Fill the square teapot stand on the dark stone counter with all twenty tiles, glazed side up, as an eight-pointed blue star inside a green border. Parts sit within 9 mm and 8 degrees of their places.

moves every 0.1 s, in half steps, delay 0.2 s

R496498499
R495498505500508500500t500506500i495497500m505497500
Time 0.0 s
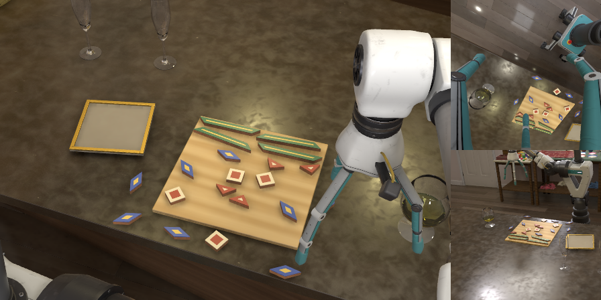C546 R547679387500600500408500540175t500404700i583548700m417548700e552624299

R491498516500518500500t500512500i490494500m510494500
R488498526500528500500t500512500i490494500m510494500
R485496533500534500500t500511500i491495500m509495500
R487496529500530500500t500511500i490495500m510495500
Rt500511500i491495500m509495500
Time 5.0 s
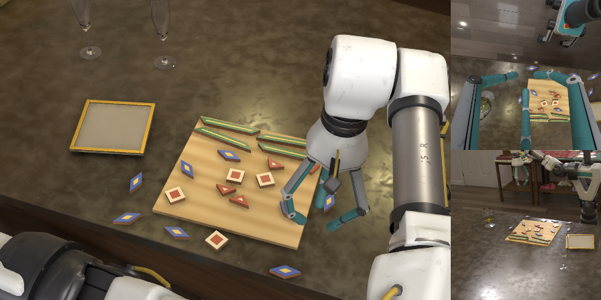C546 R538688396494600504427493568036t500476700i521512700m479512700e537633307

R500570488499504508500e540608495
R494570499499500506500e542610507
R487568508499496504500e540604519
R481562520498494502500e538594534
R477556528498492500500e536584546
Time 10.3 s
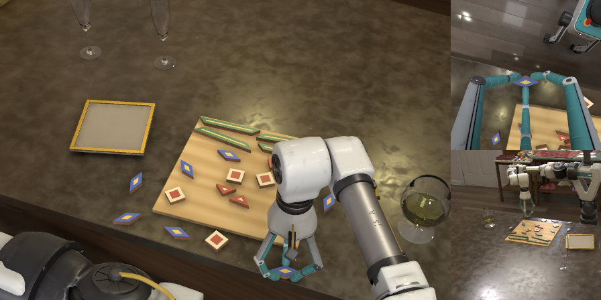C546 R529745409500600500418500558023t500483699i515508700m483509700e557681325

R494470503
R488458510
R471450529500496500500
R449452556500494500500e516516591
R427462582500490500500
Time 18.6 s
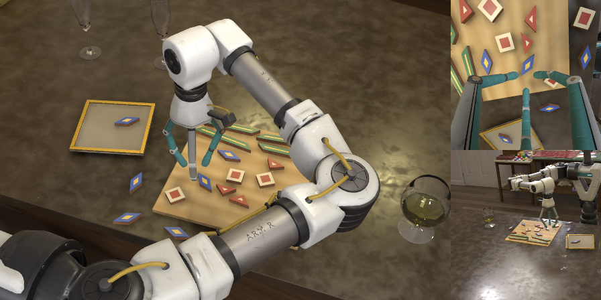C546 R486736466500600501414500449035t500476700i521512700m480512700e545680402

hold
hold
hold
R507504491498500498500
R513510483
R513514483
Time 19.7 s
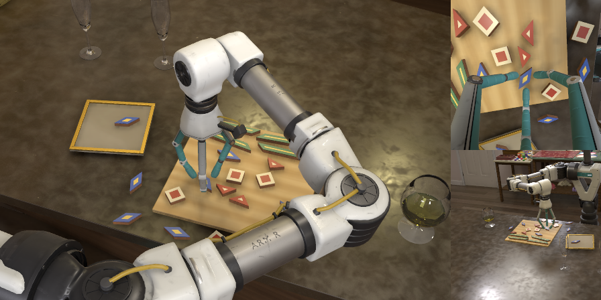C546 R490740463500600499414500449035t500476700i521512700m480512700e548682397

hold
R498502498m499500500
Rm499500500
Rm498500500
Rt500499500
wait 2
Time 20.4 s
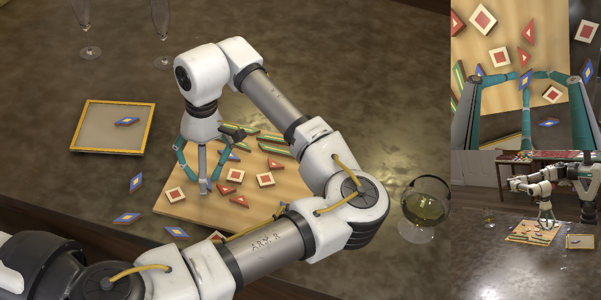C546 R490742462500600500414500449035t500476700i521512699m480512699e548683397

Rt500499500m498500500
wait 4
R498498500
R498496500500502500500
R498494500
Rm500500501
Rm501500500
Rm501500500
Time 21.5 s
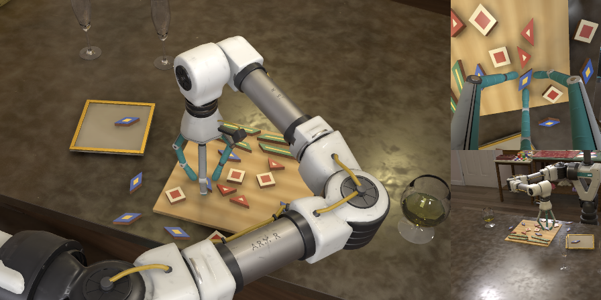C546 R490742463500600499414500449036t500475700i521512700m478512699e548683397

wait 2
Rt500505500i496498500m504498500
hold
Rt500505500i496498500m504498500
Rt500505500i496498500m504498500
Rt500505500i496497500m504497500
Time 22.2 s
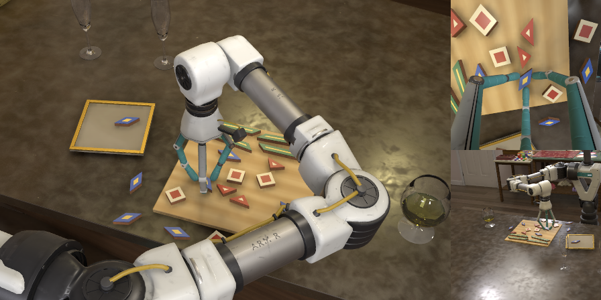C546 R490742463500600499414500449028t500480700i518510699m482510699e548683397

Rt500501500i499499500m501499500
Rt500504498i495497498m504497498
hold
Ri496497498
hold
R498490498
R498478498
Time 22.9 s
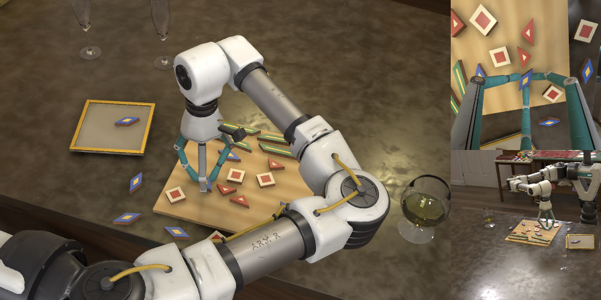C546 R490742463500600499414500449024t500482699i516510699m484510699e548683397

R492466503
R481460509e492478514
R462462525502504500500
R438470541500506500500
R419478557500510500500
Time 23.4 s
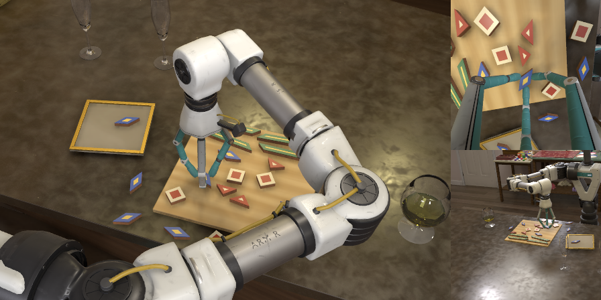C546 R490738463500600500414500449024t500482699i516510699m484510699e547681398

R402488568500510500500
R395492573502512500500
R391496576502512500500
R389496576502512500500
R389498576500512500500
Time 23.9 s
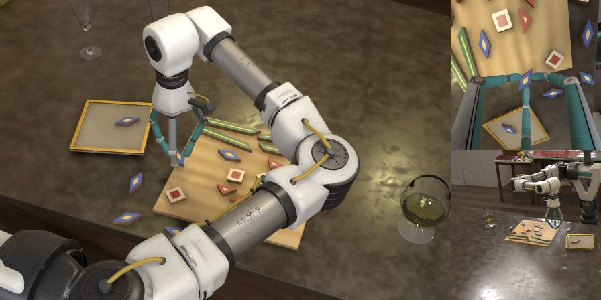C546 R474734474500600499411500455024t500482699i516510699m484510699e536678414

R393498573502510500500
R401502570502510500500
R411506562502512500500
R426510551502512502500
R444514538502510502500
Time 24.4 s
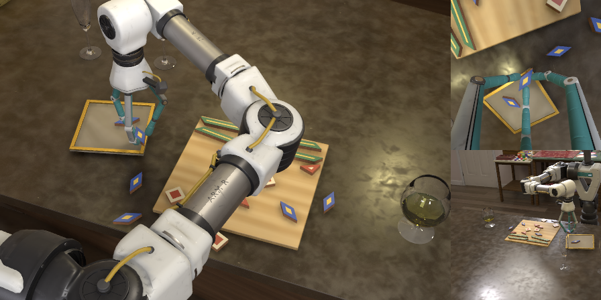C546 R453734490500600499408500462024t500482699i516510699m484510699e516677431

R464516525
R480514512502504500500t500503499i497496499
R490508504
hold
hold
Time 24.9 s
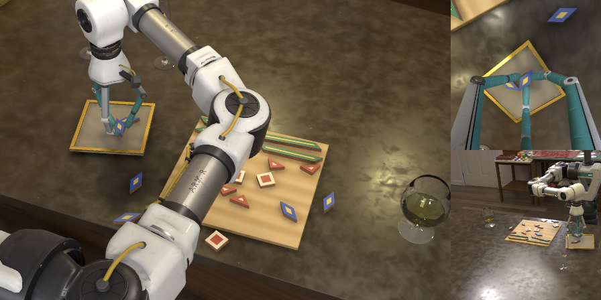C546 R442737498500600500405500468024t500482699i516509699m484510699e505677437

hold
R490500500500504500500
R484502499500506500500
R482504499
R488506500
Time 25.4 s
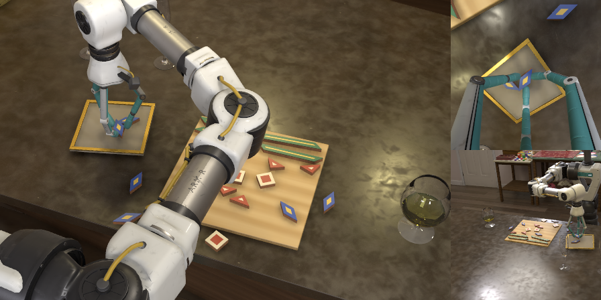C546 R441738498500600500405500469024t500481699i516509699m484510699e505678437

R496512499i497498499m502496499
R498516498
R498516498
R498512498
hold
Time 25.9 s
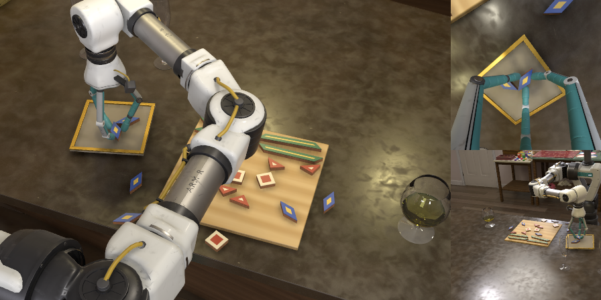C546 R439740498500600500404500471024t500481699i516509699m484509699e504679438

hold
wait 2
Rt500502500i499498500m502499500
Rt500499500i500500501m500500501
Ri501501500m499500500
Rt500498500i501501500m498500500
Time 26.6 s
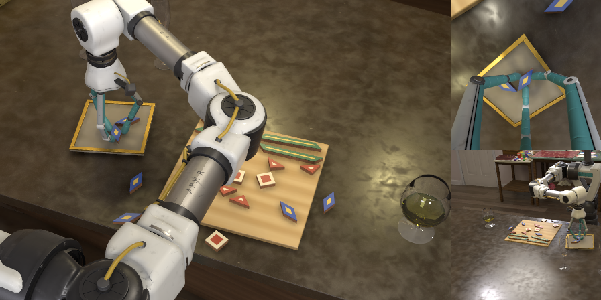C546 R439741498500600500404500471025t500481699i516509699m484509699e504680438

Ri502501499m498501499
hold
Rt500499500i502501500m499501500
hold
R498492498
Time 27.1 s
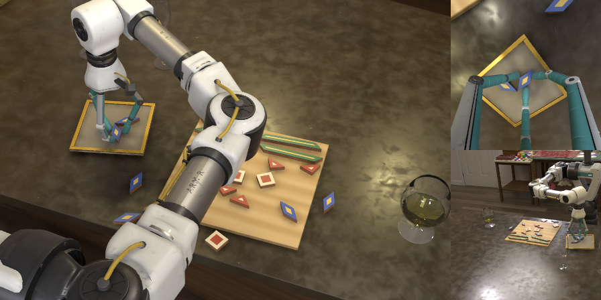C546 R439741498500600500404500471031t500478700i519511699m481510699e504680438

R498480498m500501500
R503468491
R509462480500496500500
R523464457500488500500
R537470431500476500500
R551480406500468500500
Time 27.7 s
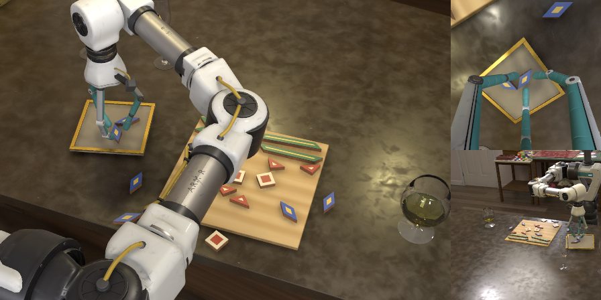C546 R440737497500600500405500470031t500478700i519511699m481511699e505678437

R560488388498462500500
R566494379498460500500
R568498377498460498500
R568498377498460498500
R566498377498460498500e590490413
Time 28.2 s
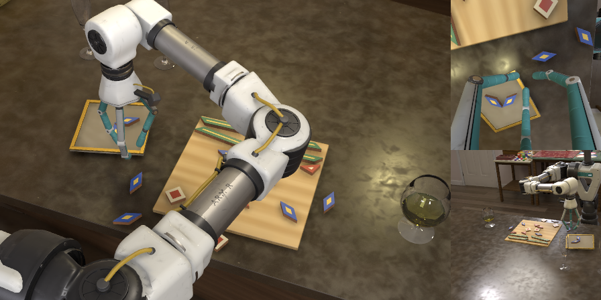C546 R453734474500600501416500446031t500478700i519511699m481511699e525678424

R566498377498458500500e589478403
R566498379498460500500e585480396
R564500379498460500500
R561504384498460498500
R555510397498458498500
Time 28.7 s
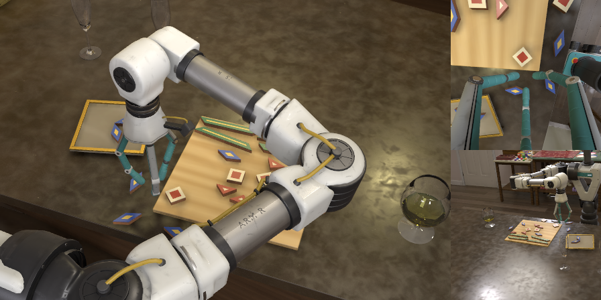C546 R466734452499600501433500426031t500478700i519511699m481511699e540676409

R546516413498460498500
R533520435498466498500
R519522460498476500500
R508518478500484500500
R503512491
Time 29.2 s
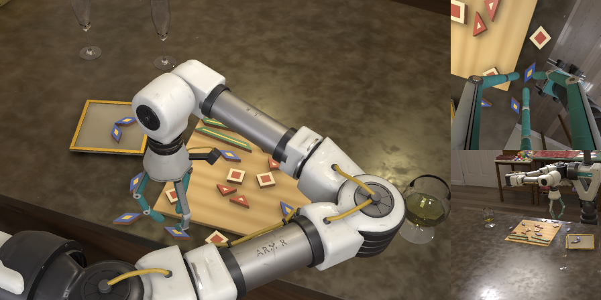C546 R477737433500600500455500411031t500478700i519511699m481511699e551678390

hold
hold
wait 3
R496508501500502498500t500498500i502501500m498501500
R496518501
R498524500
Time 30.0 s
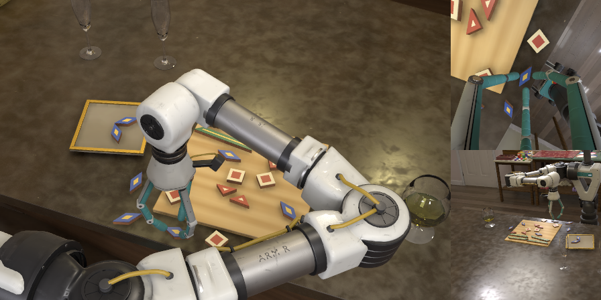C546 R478739431500600500460500409031t500478700i519511699m481511699e553680387

R498524498
R498518498
R498512498
hold
hold
